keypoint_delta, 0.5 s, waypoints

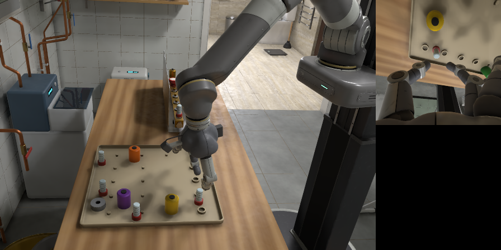R 72 578 786, 13 98 12, -37 -7 93, 38, tips 0 -32 176, 30 125 157, 0 30 178, -30 125 157. Base. Camera 677, 3 47 88, 100 -6 0

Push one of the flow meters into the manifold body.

R500516498502500496494500502t500500500i500500500m500501500r500500500 B500500500
